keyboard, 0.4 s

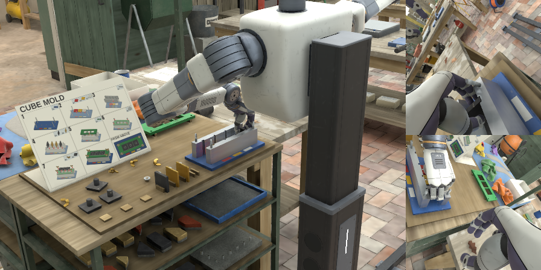R 276 660 1899, 0 100 0, -99 0 11, 36, tips 15 22 124, 24 72 125, 6 73 125, -10 40 66, -21 39 60. L 112 788 1774, -17 97 18, -73 0 -68, 24, tips 15 -27 125, 24 -67 125, 7 -67 125, -10 -40 61, -22 -40 55. Base. Camera 861, -2 41 91, 100 4 0

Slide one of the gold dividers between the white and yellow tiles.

R> x1 L> a2 r22 s3 x1 ring 0 0 2 little 1 0 2
